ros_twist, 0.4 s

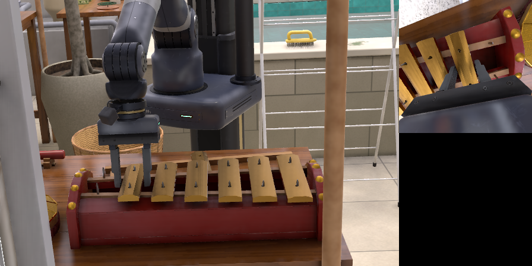R 654 236 95, 15 8 -99, 46 -89 0, 45. Base. Camera 1581 895 585, -83 -45 -34, -47 88 -5

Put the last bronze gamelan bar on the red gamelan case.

twist: {linear: {x: -0.002, y: -0.001, z: 0.029}, angular: {x: 0.00, y: 0.00, z: 0.01}}
gripper: {position: 0.045}
cmd_vel: {linear: {x: 0.000, y: 0.000}, angular: {z: 0.000}}
